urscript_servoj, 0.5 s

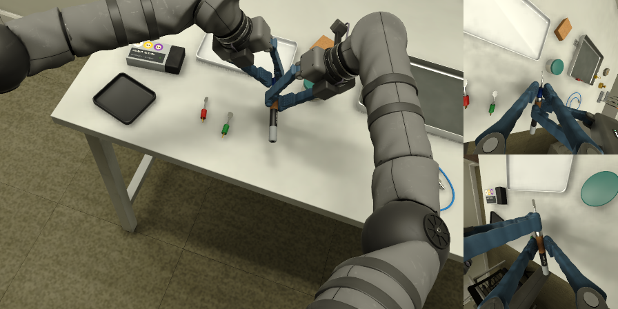R joints 68 20 -63 50 124 -99 29, 663 -97 91, -9 53 -84, 38 -76 -52, 14. L joints 67 8 -69 60 -132 72 -135, 707 -69 100, 31 -45 -84, 25 -81 52, 10. Camera 111 -200 829, 47 15 -87, 42 -91 6
servoj([1.1818, 0.3560, -1.1012, 0.8735, 2.1670, -1.7224, 0.4984]) # right
rq_move(226) # right
servoj([1.1772, 0.1459, -1.2006, 1.0504, -2.3123, 1.2492, -2.3475]) # left
rq_move(235) # left

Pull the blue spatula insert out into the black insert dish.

servoj([1.1820, 0.3556, -1.1008, 0.8747, 2.1682, -1.7224, 0.4977]) # right
rq_move(255) # right
servoj([1.1788, 0.1488, -1.2013, 1.0559, -2.3128, 1.2518, -2.3448]) # left
rq_move(255) # left
